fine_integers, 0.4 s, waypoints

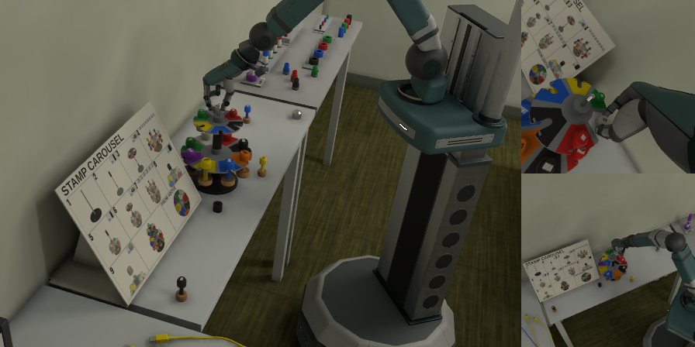R 619 -124 220, 1 0 -100, 97 -24 1, 9, tips 15 29 124, 16 60 126, 7 45 63. Base. Camera 1073 1408 1071, -31 -77 -55, -95 31 9
61943,-12397,22010,24686,19323,55,888,1539,2884,12445,1593,6032,12585,669,4513,6304,0,0,0

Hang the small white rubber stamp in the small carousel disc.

61945,-12482,22768,24690,19295,33,1856,1521,2087,12417,1494,6954,12576,668,4515,6402,-8,0,1
